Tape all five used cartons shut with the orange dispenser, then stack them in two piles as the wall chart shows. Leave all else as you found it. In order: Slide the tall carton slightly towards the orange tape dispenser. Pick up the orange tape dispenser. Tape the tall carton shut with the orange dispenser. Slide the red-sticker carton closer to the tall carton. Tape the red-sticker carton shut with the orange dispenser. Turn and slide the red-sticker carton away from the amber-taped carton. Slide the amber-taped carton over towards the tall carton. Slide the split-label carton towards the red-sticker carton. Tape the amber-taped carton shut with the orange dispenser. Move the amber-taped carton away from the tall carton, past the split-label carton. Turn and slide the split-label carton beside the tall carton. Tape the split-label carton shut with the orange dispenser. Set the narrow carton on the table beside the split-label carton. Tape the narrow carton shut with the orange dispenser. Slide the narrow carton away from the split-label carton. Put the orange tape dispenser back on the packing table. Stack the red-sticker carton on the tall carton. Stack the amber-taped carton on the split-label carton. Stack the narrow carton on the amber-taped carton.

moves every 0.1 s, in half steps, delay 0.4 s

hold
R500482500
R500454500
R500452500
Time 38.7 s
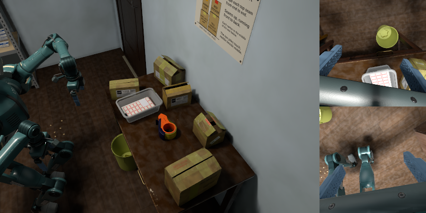C547 R364734394501600500506500400110e329693329 L388715475501600500495500600110e350672539

R500474500
R500494500
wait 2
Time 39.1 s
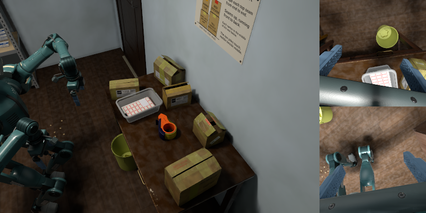C547 R364728394501600500506500400110e330690330 L388715475501600500495500600110e350672539

B501499501
B505496502
B511492505
B518488508
B523485510
B528481512
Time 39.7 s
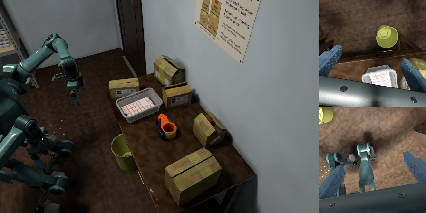C547 R364727394501600500506500400110e330690330 L388715475501600500495500600110e350672539

B533478514
B537475517
B542472519
B545469520
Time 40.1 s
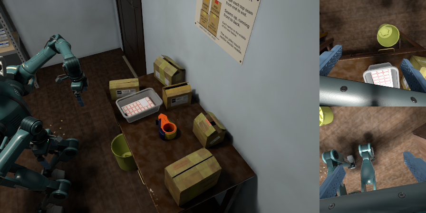C547 R374727392501600500508500400110e344690326 L396715473501600500493500600110e358672535

B549467521
B552465523
B555464525
B556463525
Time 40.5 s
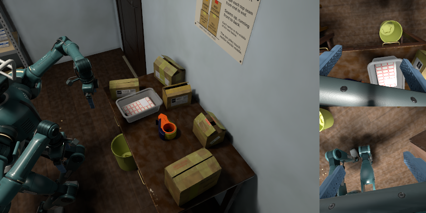C547 R394727387501600500513500401110e368690319 L411715469501600500488500599110e371672529

B558462525
B558461526
B558461526
B558462526
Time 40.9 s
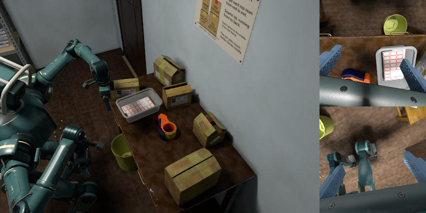C547 R421727381501600500520500402110e401690312 L433715464501600500481500598110e389672521

B557463525
B556463525
B553464523
B551466522
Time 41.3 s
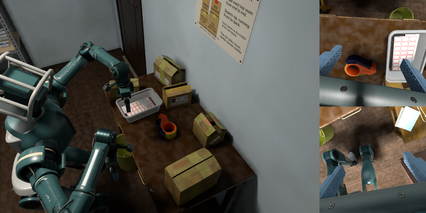C547 R452727378501600500527500404110e436690307 L457715461501600500474500597110e409672515

B547468521
B544471520
B539474518
B535477515
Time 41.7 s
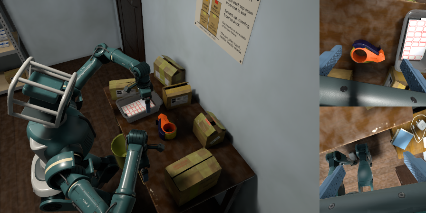C547 R480727376501600500534500406110e469690305 L480715460501600500467500594110e428672510

B530479513
B525482511
B519486509
B514491507
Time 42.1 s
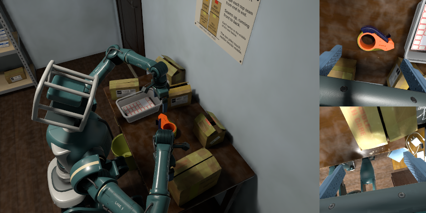C547 R501727377501600500539500408110e489690305 L496715461500600500462500593110e439672508

B508495504
hold
hold
R517502504498526512497
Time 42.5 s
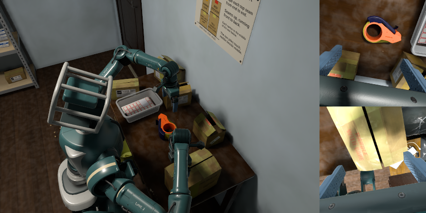C547 R515727378501600500542500409110e508690305 L508715461500600500459500591110e450672507

R538506508497552525493
R548508510497564529500
R545508509497566529497
R546506511497566529500e512496519
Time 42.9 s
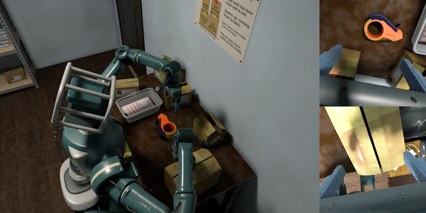C547 R517727378501600500543500410110e509690305 L509715461501600500459500591110e450672507

R544506512498560527500e511498517
R529502507498538516500
hold
hold
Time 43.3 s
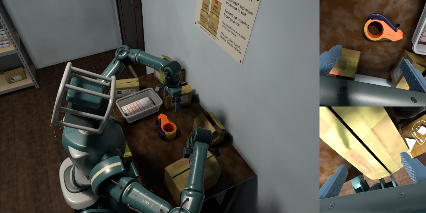C547 R525728380482598502502503400100e512691309 L509715461501600500459500591110e450672507

hold
R500516504
R497532508
R495542509
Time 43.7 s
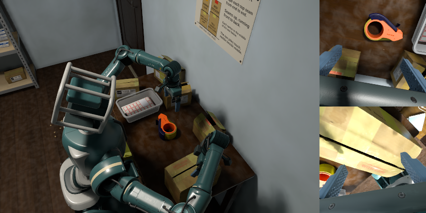C547 R531728381470595508473500404100e514691312 L509715461501600500459500591110e450672507

R497540508
R498536505
R502530504
R506518510500506500500
